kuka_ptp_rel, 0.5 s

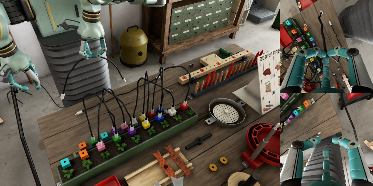R joints 106 57 -91 120 -108 108 -3, 412 -245 293, 0 13 -99, -86 -51 -7, 37, tips 0 -27 147, 23 13 146, -23 13 147. L joints 102 19 -79 105 -110 109 -122, 427 -12 344, 0 -19 -98, -100 -7 2, 3, tips 0 11 133, 6 -5 131, -7 -6 133. Torso joints 370. Base. Camera 1106 -185 802, -62 36 -70, 51 86 0

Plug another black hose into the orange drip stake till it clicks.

R: PTP_REL {A1 -0.26, A2 -0.78, A3 -0.04, A4 0.00, A5 0.21, A6 -0.27, A7 -1.47}
R: GRIP(36.8)
L: PTP_REL {A1 0.28, A2 -0.01, A3 0.09, A4 -0.45, A5 0.34, A6 0.04, A7 -0.25}
L: GRIP(0.0)
